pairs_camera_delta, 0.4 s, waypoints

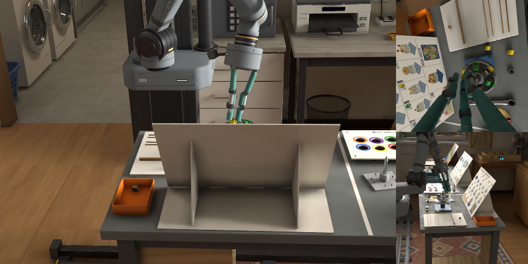R 98 -47 1536, -17 97 17, -43 -23 87, 17. Base. Camera 1593, -4 -89 -45

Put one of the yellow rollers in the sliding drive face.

position x=+2 y=+16 z=+9 rotation rx=-0.1 ry=-0.2 rz=-0.2 grip=-5 | base forward=+0 left=+0 turn_left=+0.0
